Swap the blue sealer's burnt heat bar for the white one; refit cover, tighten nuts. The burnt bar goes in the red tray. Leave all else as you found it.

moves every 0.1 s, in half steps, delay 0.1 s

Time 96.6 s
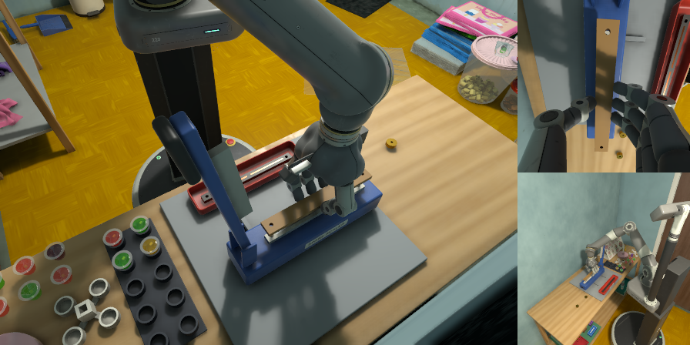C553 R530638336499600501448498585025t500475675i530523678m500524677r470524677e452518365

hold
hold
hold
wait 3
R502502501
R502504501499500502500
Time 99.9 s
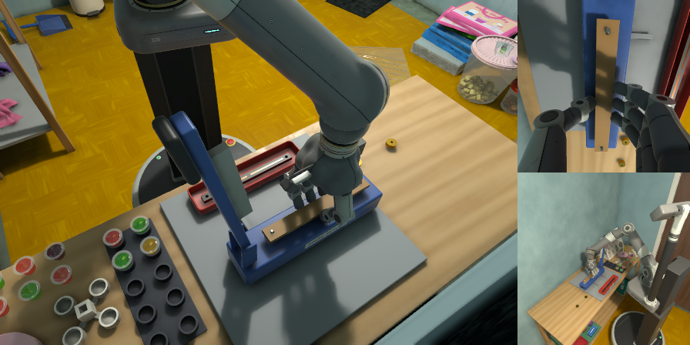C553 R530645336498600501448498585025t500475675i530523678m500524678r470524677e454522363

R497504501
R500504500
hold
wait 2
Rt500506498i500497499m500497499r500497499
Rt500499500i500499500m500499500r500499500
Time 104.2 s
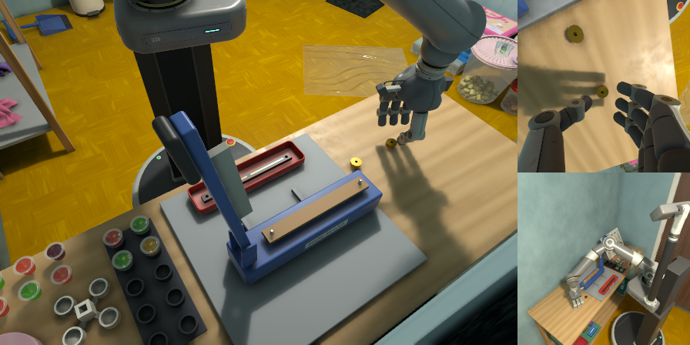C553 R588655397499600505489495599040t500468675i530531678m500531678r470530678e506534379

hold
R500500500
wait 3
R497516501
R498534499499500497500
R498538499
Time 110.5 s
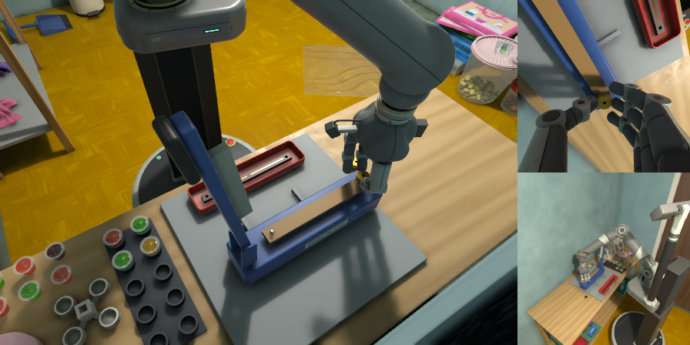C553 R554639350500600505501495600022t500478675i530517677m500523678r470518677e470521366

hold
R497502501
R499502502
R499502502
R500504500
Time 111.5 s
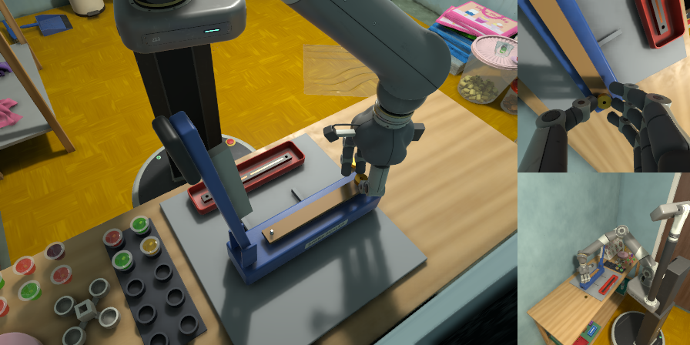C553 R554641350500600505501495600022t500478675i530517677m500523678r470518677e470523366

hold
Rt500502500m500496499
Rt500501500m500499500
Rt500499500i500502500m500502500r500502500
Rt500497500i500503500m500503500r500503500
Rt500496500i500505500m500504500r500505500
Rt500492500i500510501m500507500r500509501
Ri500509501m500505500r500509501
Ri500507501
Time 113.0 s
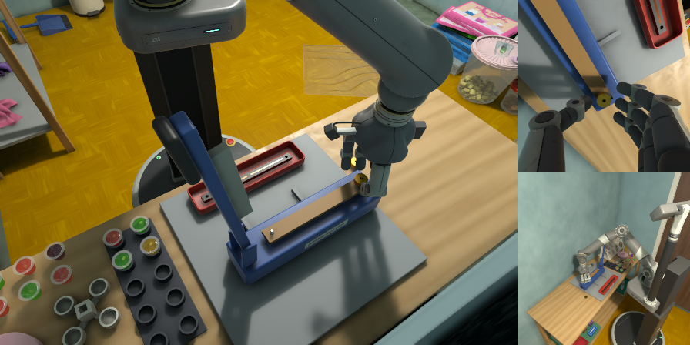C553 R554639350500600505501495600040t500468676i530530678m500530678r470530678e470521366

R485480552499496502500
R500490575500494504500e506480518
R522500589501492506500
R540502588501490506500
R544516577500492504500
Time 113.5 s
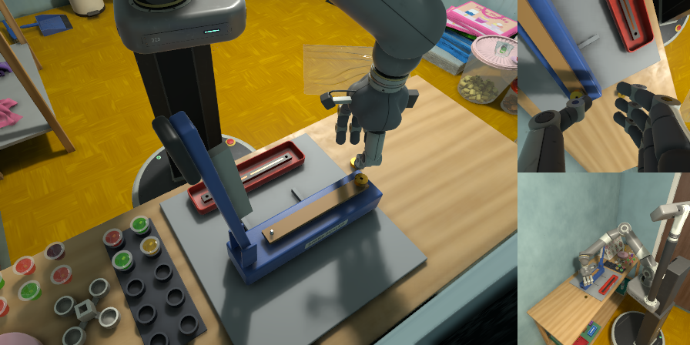C553 R553635366498600505497495600040t500467676i530530678m500530678r470530678e470515371

R538538564500492504500
R528554543501492506500
R515560518501494503500
R503560507500496500500
R499550502500498500500
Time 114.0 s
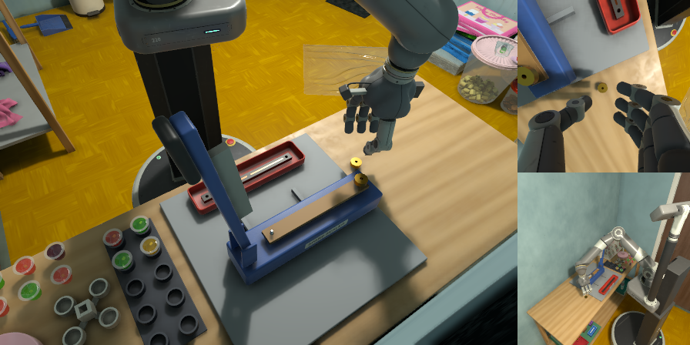C553 R562646380493600504490495599040t500467676i530530678m500530678r470530678e485522373

R500538500500498500500
R500526500
R500516500
hold
hold
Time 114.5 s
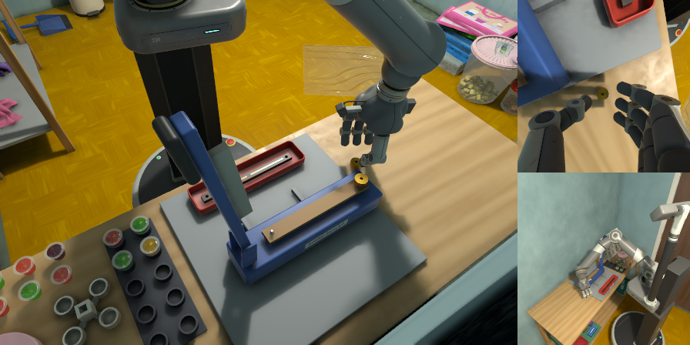C553 R562655381492600504488495599040t500467676i530530678m500530678r470530678e488527371

hold
hold
hold
R498518499
R498534499e507526488
R498538499500502500500
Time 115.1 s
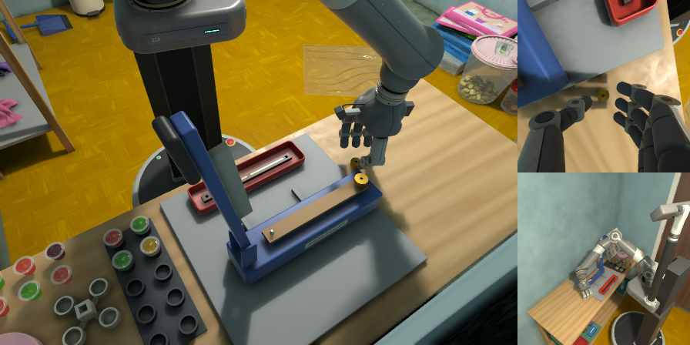C553 R562658380493600504488495599040t500467676i530530678m500530678r470530678e489528371

R498534499
R499526502500500500500
R500516500
R500508500
hold
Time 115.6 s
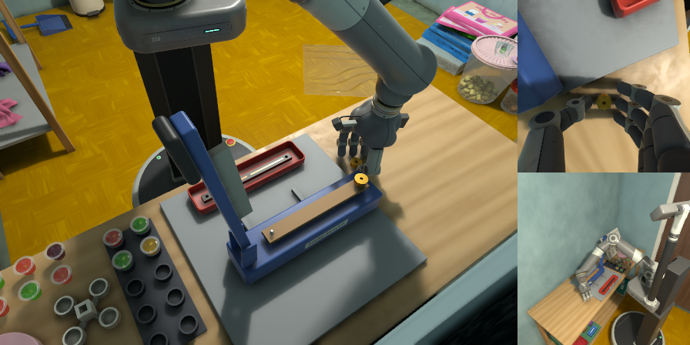C553 R562665380492600504489495599039t500468676i530530678m500530678r470530678e491534369

hold
R500502500
Rt500503500i500497500m500495500r500496500
Rt500511500i500489500m500488500r500489500
Ri500489500r500489500
Rt500503500i500499500m500499500r500499500
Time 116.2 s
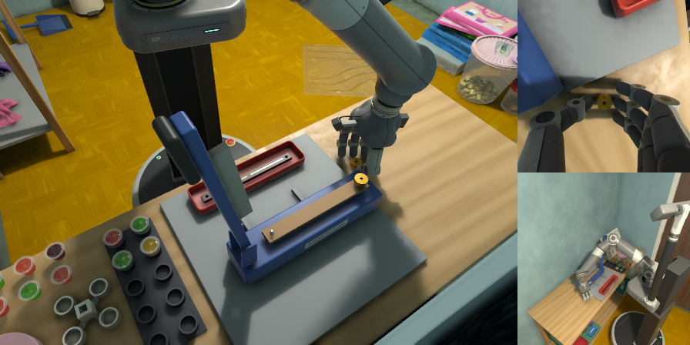C553 R562665380493600504489495599033t500470676i530527678m500526678r470526678e491533369

Rt500506498i500499499m500498498r500499499
Rt500506498i500499499m500497498r500499499
R499500502
R499490502
R500478500m500495499
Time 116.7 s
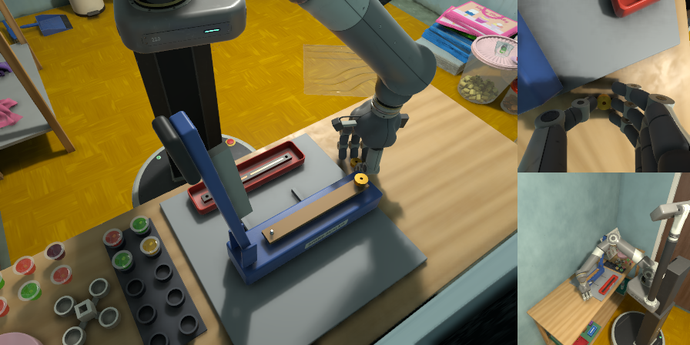C553 R562665380492600504489495599022t500477675i530521677m500523678r470521677e491534369

R500454500i500499500r500499500
R500430500
R498412499500502500500
R495402497501504503500t500504499i500499500
R480404487500506504500e459446517
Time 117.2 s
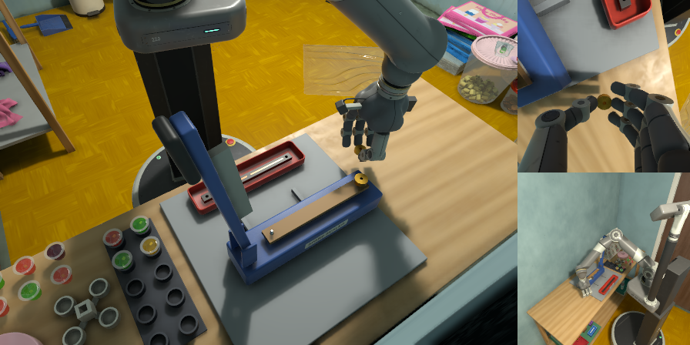C553 R562651380493600504490495599022t500478675i530520677m500523678r470520677e487524372

R459418475500506504500
R435450457501506503500m500494498r500499500
R419480445501508503500
R411496443500508504500
R411500443500506504500
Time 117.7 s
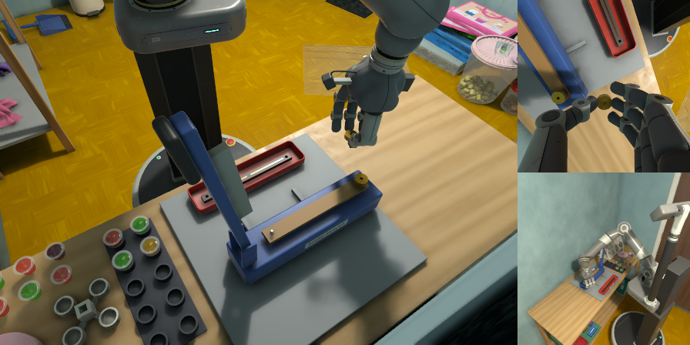C553 R551633373491600504495495600022t500478675i530519677m500523678r470519677e472511374

R413500444500506504500e438486494
R411500443498508503500
R409500442498508503500
R411500443500506504500
R416500439501504503500
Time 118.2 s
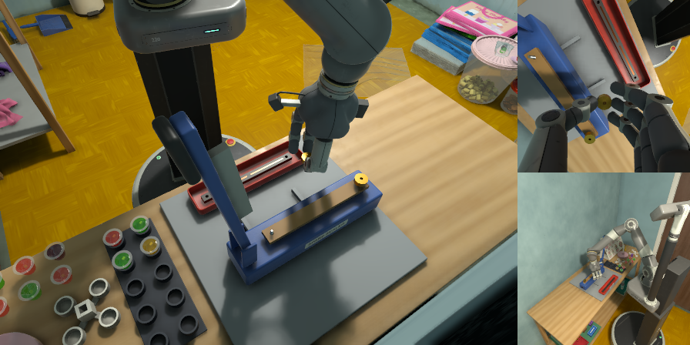C553 R526633357489599504502496600022t500478675i530519677m500523678r470519677e455507374

R422500433
R447500422499502502500
R474500416e486526477
R498500419
R510500431
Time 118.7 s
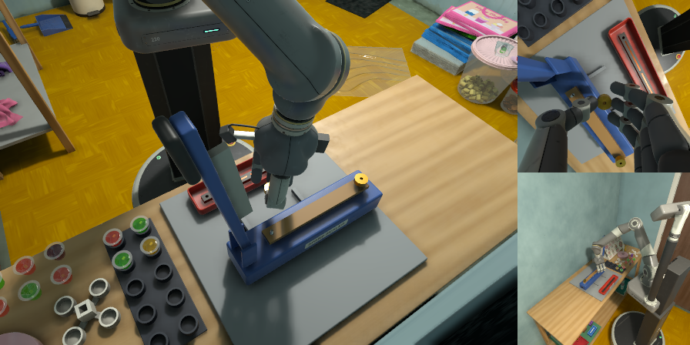C553 R507633336487599504505496600022t500478675i530519677m500523678r470519677e444508372

R515500446
R515502457
R508504472
R502506485
R501502494
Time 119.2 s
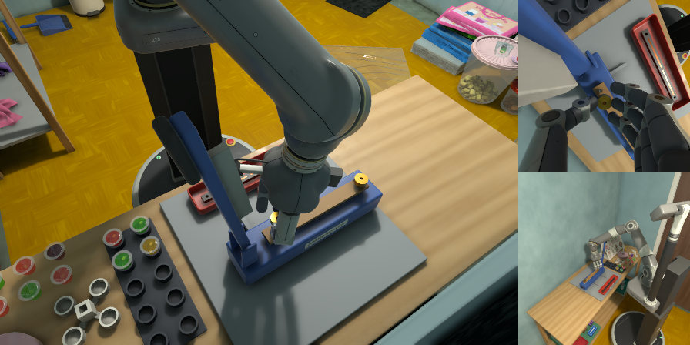C553 R510634322487599505505496600022t500478675i530519677m500523678r470519677e448515367

R501500498
hold
hold
hold
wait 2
R493510500
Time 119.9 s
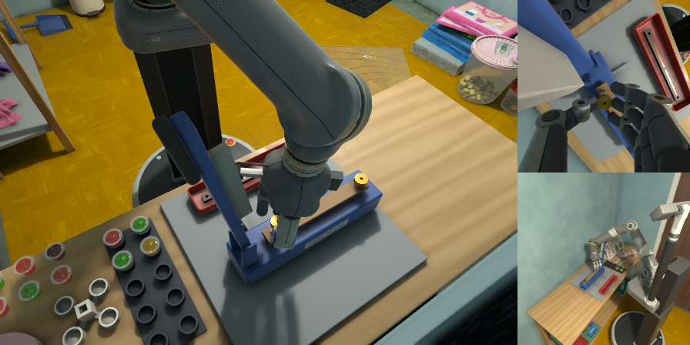C553 R510634321487599504505497600022t500478675i530519677m500523678r470519677e449516366

R486518500
R486520500
R493514500
hold
R500502500
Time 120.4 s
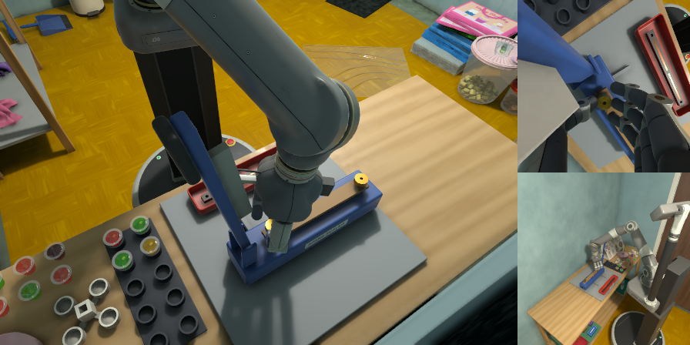C553 R508638321487599504505496600022t500478675i530519677m500523678r470519677e447517365

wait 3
R500500500
R500502500
R501504498
R499504497
hold
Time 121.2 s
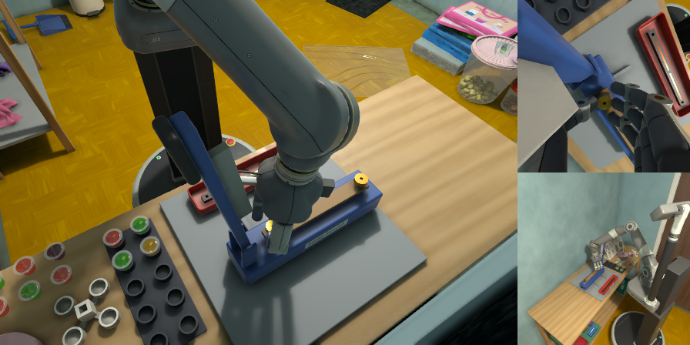C553 R508639321487599504505497600022t500478675i530519677m500523678r470519677e448517365

R497502501
hold
R499502502
R501504503
R500506500
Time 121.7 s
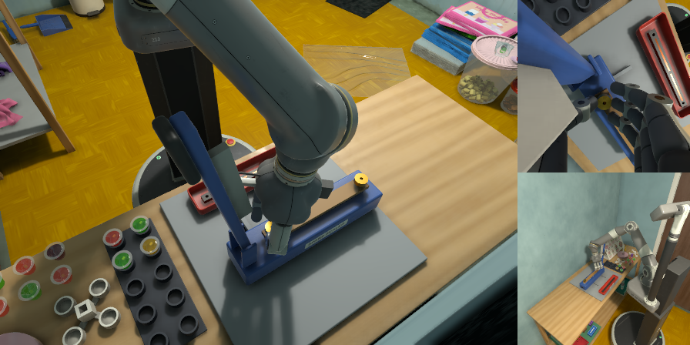C553 R507640321487599504505497600022t500478675i530519677m500523678r470519677e448518365

R501508498
R500508500
hold
hold
Rm500493498
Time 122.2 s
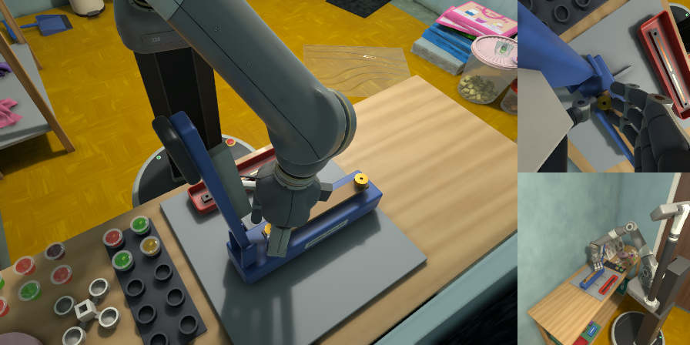C553 R507641321487599504505497600022t500477675i530519677m500522678r470519677e448519364

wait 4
R502498501
hold
hold
Rt500502499m500497499
Rt500501500m500501500
Rt500499500i500502500m500502500r500502500
Rt500497500i500503500m500503500r500503500
Rt500496500i500505500m500504500r500505500
R500500500t500492500i500508501m500506500r500508501
Ri500508501r500508501
Rr500506501
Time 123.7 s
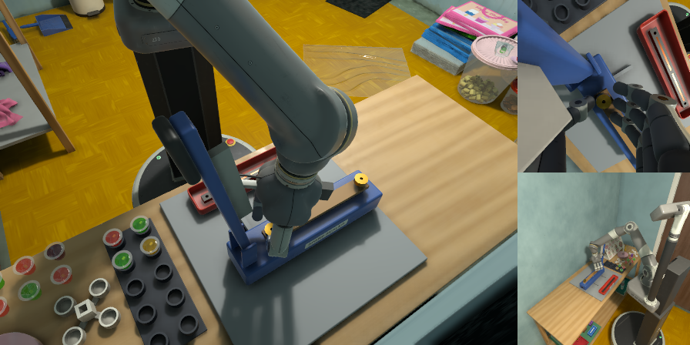C553 R508641321487599504505497600031t500472676i530524677m500527678r470524677e448518364

Rr500504500
Ri500502500m500501500r500502500
R500494500
R500482500
R500474500
R499472502
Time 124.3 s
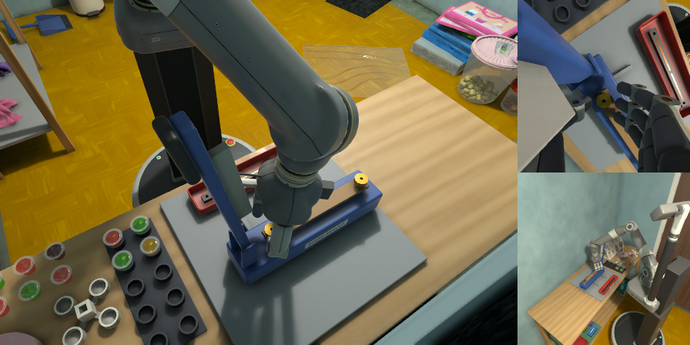C553 R508639321487599504505497600040t500468676i530530678m500530678r470530678e448517365

R500480500
R500490500
hold
hold
R514498530493510496500t500495500i500504500m500504500r500505500
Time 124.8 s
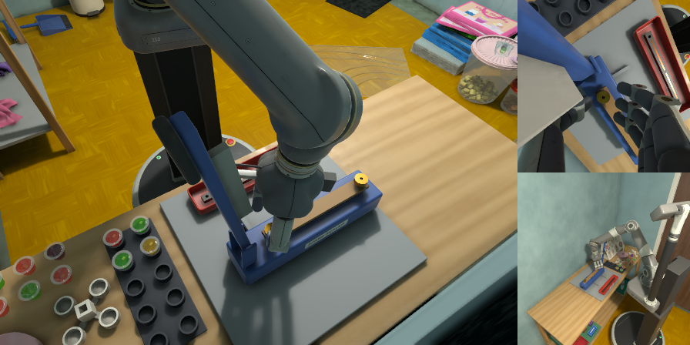C553 R508635321487599504505497600040t500468676i530530678m500530678r470530678e447515367

R529496560487522490500t500487500i500513500m500513500r500513500e489466526
R533494572486524489500t500479500i500521500m500521500r500521500e493462531
R528494565486522492500t500474500i500526500m500526500r500526500e502464532
R524496552488518493500t500472500i500527500m500527500r500527500e506468528
R520498543493516493500t500469500i500527500m500526500r500528500
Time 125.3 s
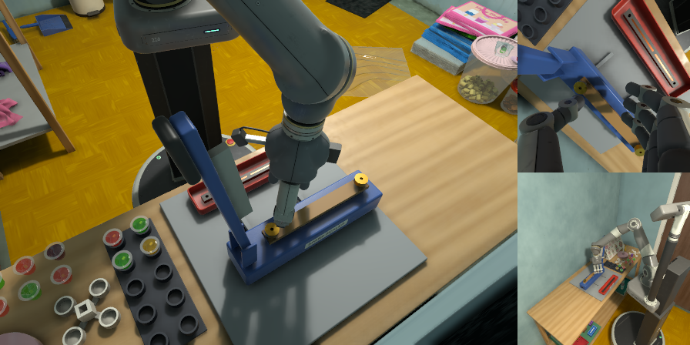C553 R514634334494600495522506597077t500450676i530550678m500550678r470549678e447507373

R515498533494512494500t500471500i500527500m500525500r500527500
R511498521495508497500t500474499i500522500m500524499r500522500
R507498511t500485500
Rt500492499i500507499r500507499
R498500499i500503500m500502500r500503500
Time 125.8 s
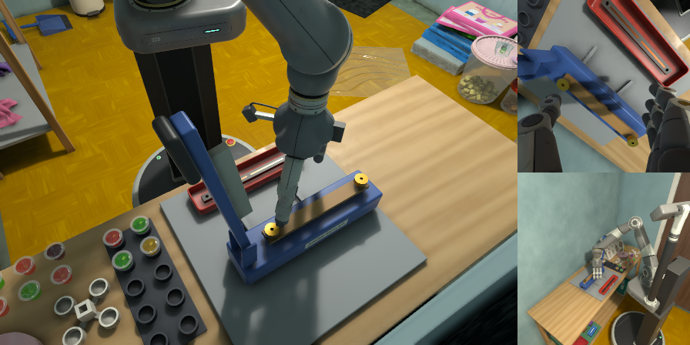C553 R518634342497599489531511594152t500410676i530588678m500589678r470588678e449502377

hold
hold
hold
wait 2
R501510510
R501522517
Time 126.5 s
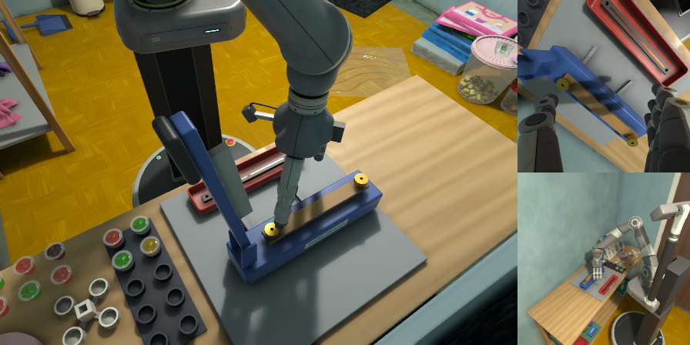C553 R518634342497599490531511594152t500407676i530591678m500591678r470591678e449503377

R504528517
R502528513
R500524507
R500520504
R499514502
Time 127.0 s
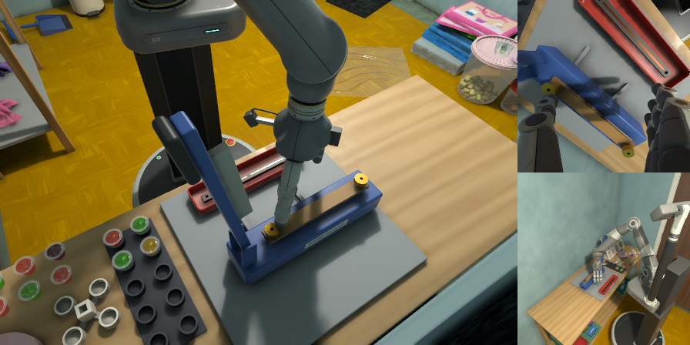C553 R518640346497599490531511594152t500407676i530591678m500591678r470591678e451505375

R499510497
R502508485
R501506472
R492506467
R481504470
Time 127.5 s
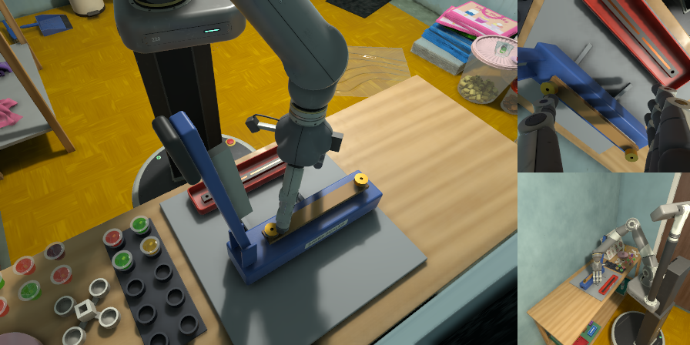C553 R519642343496599488531512594152t500408676i530591678m500591678r470591678e453506374

R470504479t500500501
R465504492
R465504507t500501501
R471502517
R479502527503502499500t500504502
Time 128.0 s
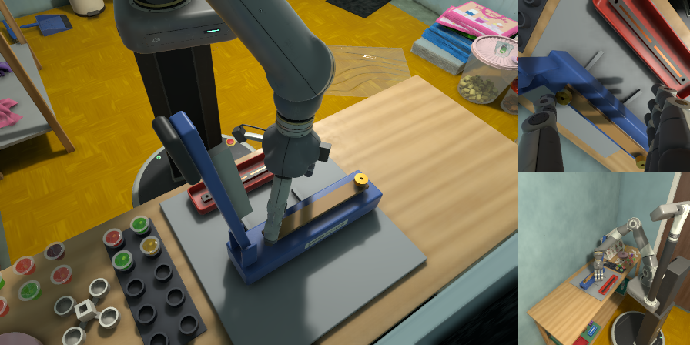C553 R513643339497599489530512595152t500404675i530591678m500591678r470591678e449506374

R489502533t500505502
R505502534t500507503
R517502529t500508503
R529502522t500509504
R536504510t500509504e511516486
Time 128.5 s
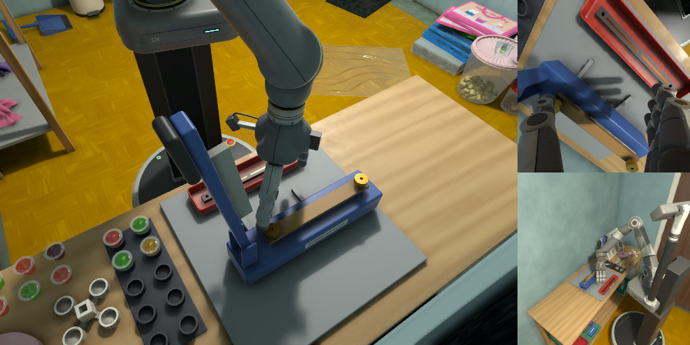C553 R511643346497599489532512594152t500403674i530591678m500591678r470591678e449503377

R535504496t500509504e510522480
R529506483
R520506475
R510506469
R495506466
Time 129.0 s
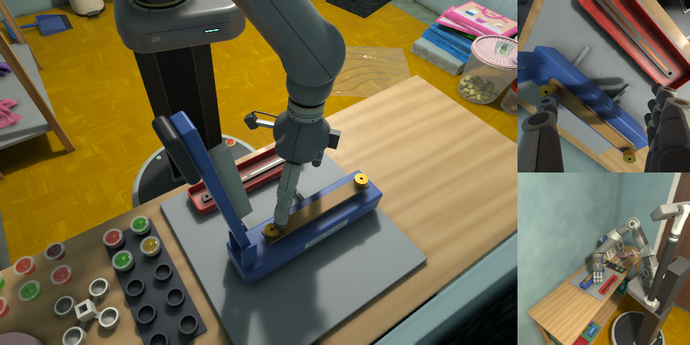C553 R519642345496599488532513594152t500410677i530591678m500591678r470591678e453505375

R483508471t500501501
R470508479t500499500
R461506490t500498499
R459506505
R467506519t500501500
